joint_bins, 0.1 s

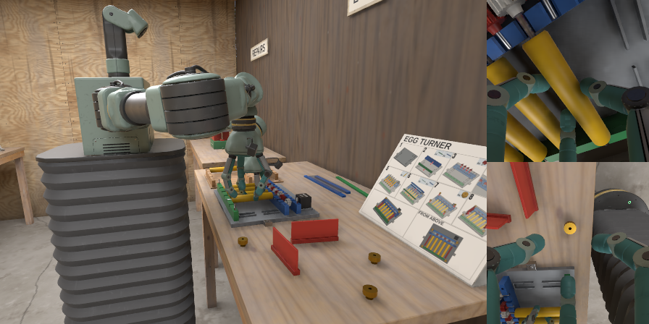R joints 92 68 -86 136 -123 115 62, 338 -299 162, 0 0 -100, -85 53 0, 55, tips 0 -36 147, 31 18 147, -31 18 146. L joints 81 11 -94 100 -133 105 -34, 437 -15 47, 0 1 -100, 1 -100 -1, 38, tips 0 23 147, 26 -14 147, -25 -14 147. Torso joints 410. Base. Camera 171 -1009 387, 22 95 -21, 97 -23 -2

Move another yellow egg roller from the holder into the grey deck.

128 128 128 128 128 128 128 99 128 128 128 128 128 128 128 128 128 128 128 128 128 128 128 128 41 128 131 129 127 126 128 128 126 128 128 128 128 128
